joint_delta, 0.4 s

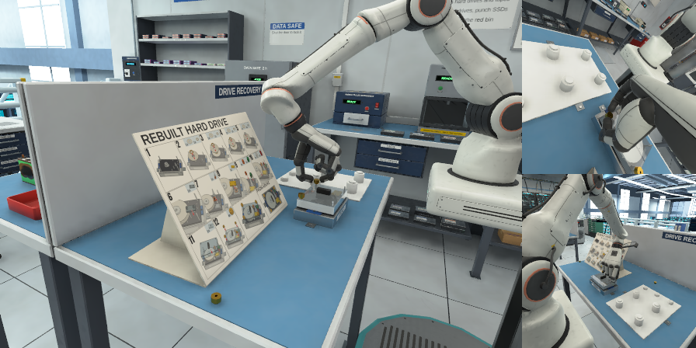R joints -28 39 90 -39 108 139, 487 181 55, -3 -1 -100, -81 -59 3, 7, tips 25 47 154, 25 86 157, 9 64 89, -14 61 79, -31 59 72. Torso joints 590. Base. Camera 218 1053 369, 45 -84 -31, -88 -48 4

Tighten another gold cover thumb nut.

R407415645356324338501t500499500i500500500m500500511r500499507l500499506 B500500500
